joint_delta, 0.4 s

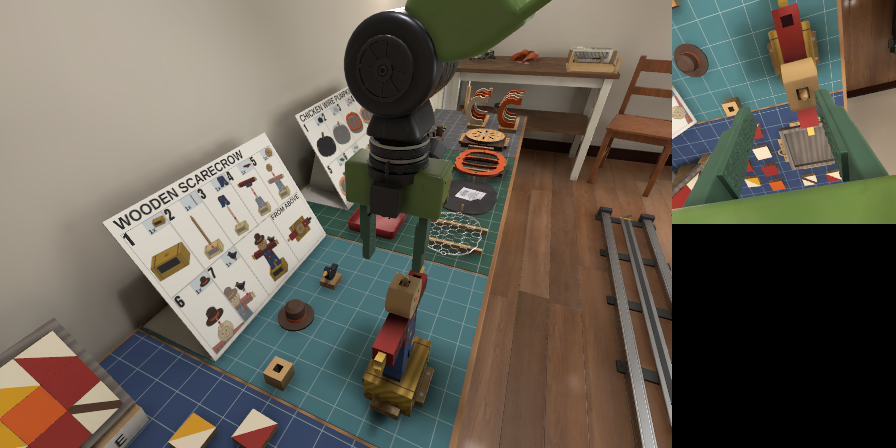R joints 3 33 97 0 50 -94, 853 -48 249, 0 0 -100, -100 -1 0, 56. Torso joints 653. Camera 739 304 555, 40 -72 -56, -89 -46 -5

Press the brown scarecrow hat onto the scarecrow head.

R506570409500522494500
